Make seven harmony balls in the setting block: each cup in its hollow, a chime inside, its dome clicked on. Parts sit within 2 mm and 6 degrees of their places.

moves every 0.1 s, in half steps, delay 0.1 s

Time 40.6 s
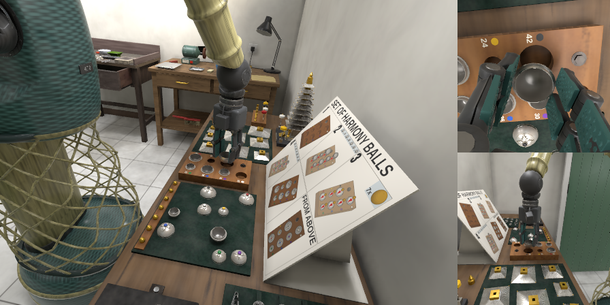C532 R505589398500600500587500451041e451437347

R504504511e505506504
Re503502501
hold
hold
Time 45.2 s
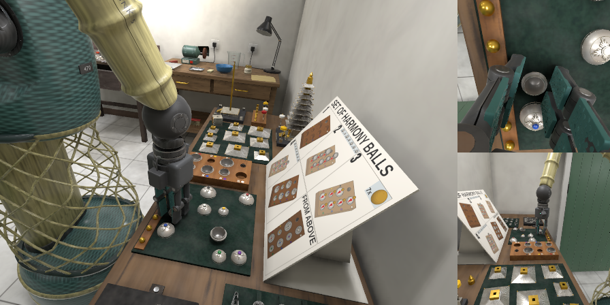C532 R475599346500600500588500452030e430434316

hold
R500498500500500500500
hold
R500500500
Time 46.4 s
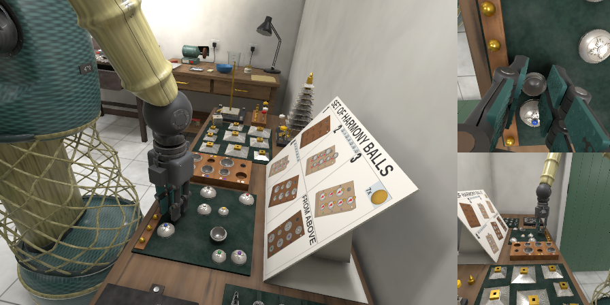C532 R475597346500600500588500452023e428432316

R522462563500486500500e500490516
R529478585500484500500e528496537
R532490594500484500500
R531496597501484502500
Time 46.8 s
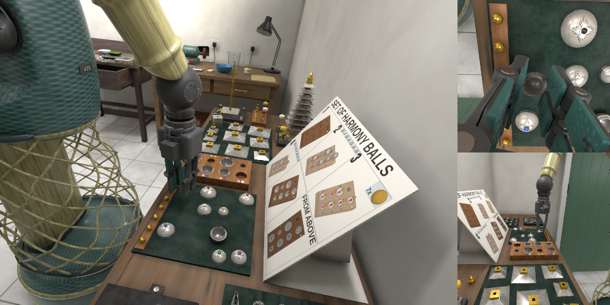C532 R479589359500600499592500461023e428429320

R529500596503486501500
R531504593502486499500e548512553
R531508593502486499500e549516555
R530510591502486499500e546518554
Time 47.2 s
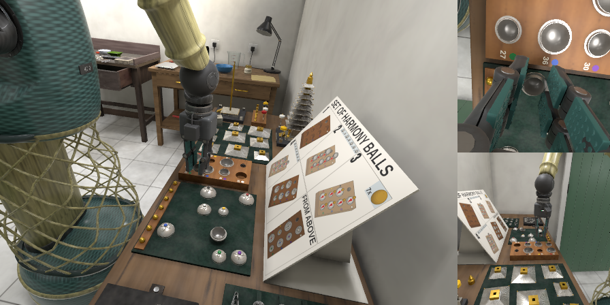C532 R486589380499600499596500472023e439431333

R524512580502484499500e540520546
R520512564502486499500e533518539
R516510544502490499500e524514526
R509508525e515510514
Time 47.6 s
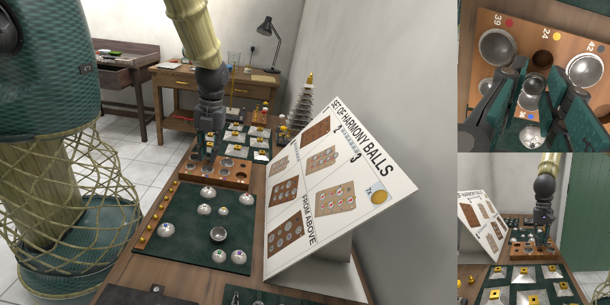C532 R492591398500600500598500482023e448435344

R504504511500498500500e506506506
Re501502502
hold
hold
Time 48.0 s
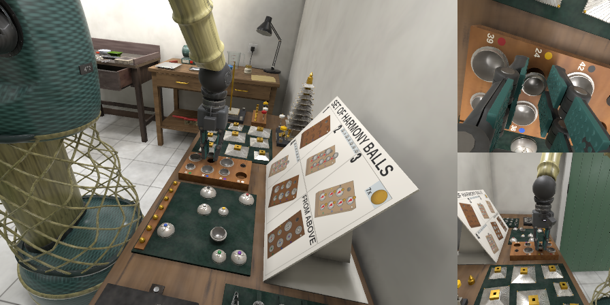C532 R493592401500600500599500485023e450436346

hold
hold
hold
R499500498
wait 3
R500510500
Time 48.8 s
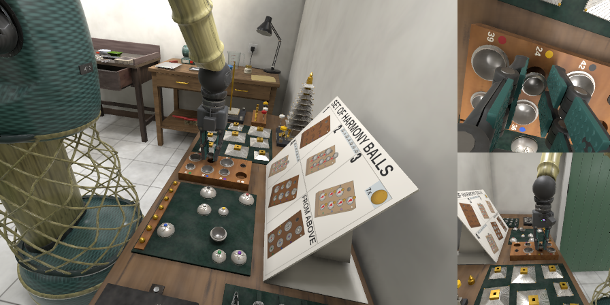C532 R493592401500600500599500485023e450436346

R500520500
R501520502
R501512502500500500510
R500504500499500498505
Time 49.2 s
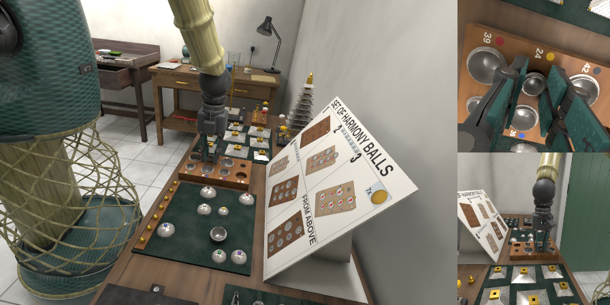C532 R493596401499600500599501485023e452438348

hold
hold
hold
hold
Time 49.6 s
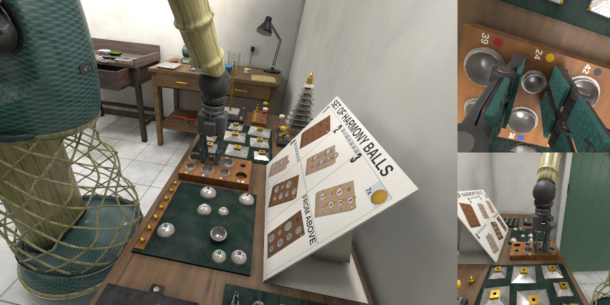C532 R493596401500600499599500485028e452438349

R500488496
R501476486500500500505
R505472456e472494442
R509474426502500499508
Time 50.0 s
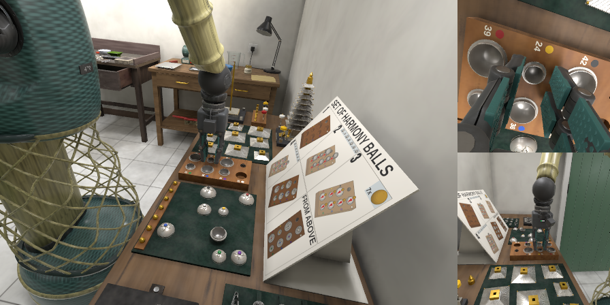C532 R493593398500600499599500485034e450436347

R512482404
R513490396501500502504
R513494396
R514498394e460518421
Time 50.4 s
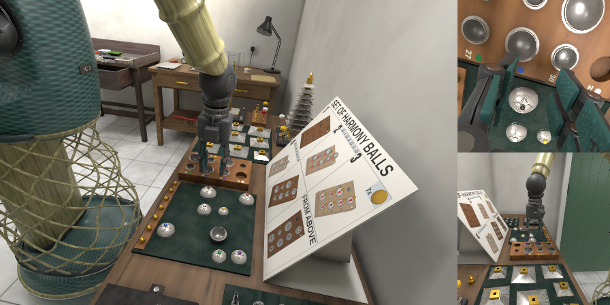C532 R496589377500600501599500485042e442437328

R514502391e462522425
R514504394e463524429
R515506395e464524435
R514508398e465526442
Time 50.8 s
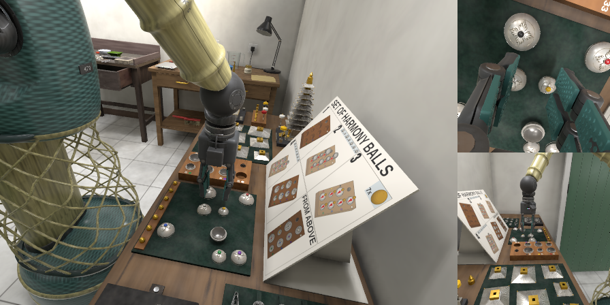C532 R500590350500600501599500485042e431444306

R513510408e471524452
R510510423e477522460
R506508446e486516476
R503506469e493508488
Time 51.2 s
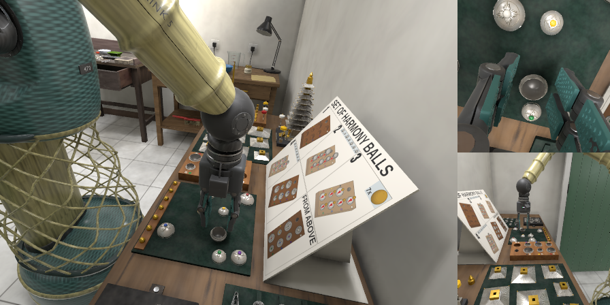C532 R502592334500600501599501485042e426448298

R502502487e498504497
hold
hold
hold
hold
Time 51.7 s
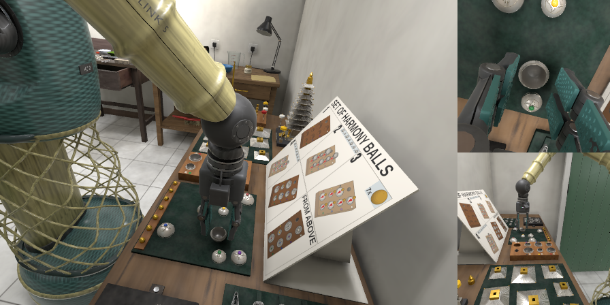C532 R502593331500600500599500485042e425450296

hold
R499498503
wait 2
R501500502
hold
R500502500
R498514501
